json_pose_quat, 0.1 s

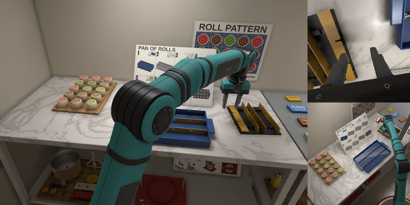R 690 -508 92, 1 0 -100, -2 100 0, 44. Base. Camera -149 -205 599, 85 4 -52, 6 -100 2
{"arm": {"position": [0.690, -0.508, 0.092], "rotation": [0.007, -0.012, 1.000, 0.000], "gripper": 0.044}, "base": [0.000, 0.000, 0.000]}

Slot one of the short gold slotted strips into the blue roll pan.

{"arm": {"position": [0.706, -0.553, 0.078], "rotation": [0.003, -0.021, 1.000, -0.002]}}
